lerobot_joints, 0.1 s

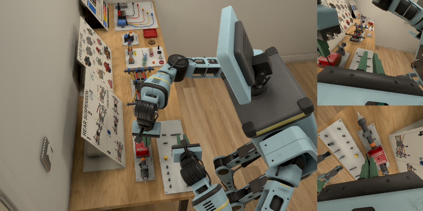R joints 132 0 -90 64 -81 94 166, 563 39 150, 0 0 -100, 98 -21 0, 2. L joints 80 51 -45 126 -68 47 -36, 420 57 188, 1 -96 -28, -100 -1 -1, 16. Torso joints 345. Base. Camera 603 755 1147, -8 -68 -73, -99 12 0
{"right_j1.pos": 131.6, "right_j2.pos": 0.3, "right_j3.pos": -90.2, "right_j4.pos": 64.2, "right_j5.pos": -80.9, "right_j6.pos": 94.3, "right_j7.pos": 166.5, "right_grip.pos": 2, "left_j1.pos": 79.7, "left_j2.pos": 51.0, "left_j3.pos": -45.0, "left_j4.pos": 126.3, "left_j5.pos": -68.2, "left_j6.pos": 46.7, "left_j7.pos": -35.6, "left_grip.pos": 15, "t1.pos": 345.3, "forward.pos": 0.0, "left.pos": 0.0, "turn_left.pos": 0.0}

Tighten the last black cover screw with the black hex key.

{"right_j1.pos": 131.3, "right_j2.pos": 0.2, "right_j3.pos": -89.1, "right_j4.pos": 63.7, "right_j5.pos": -81.5, "right_j6.pos": 95.2, "right_j7.pos": 144.3, "right_grip.pos": 0, "left_j1.pos": 79.7, "left_j2.pos": 51.0, "left_j3.pos": -45.0, "left_j4.pos": 126.3, "left_j5.pos": -68.2, "left_j6.pos": 46.8, "left_j7.pos": -35.7, "left_grip.pos": 15, "t1.pos": 345.4, "forward.pos": 0.0, "left.pos": 0.1, "turn_left.pos": 0.0}
